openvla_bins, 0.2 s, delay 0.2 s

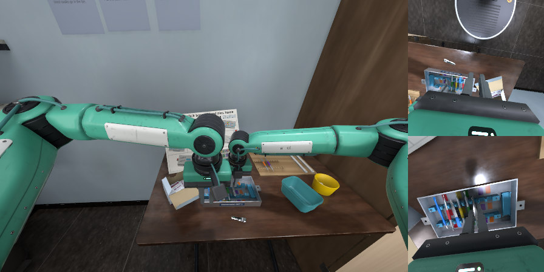R 125 204 585, 0 86 51, 100 0 1, 8. L 8 176 384, 0 86 51, -100 2 -2, 14. Base. Camera 1298, 0 -86 -50

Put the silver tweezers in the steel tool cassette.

128 131 130 128 128 128 0 128 128 128 128 128 128 32 128 128 128
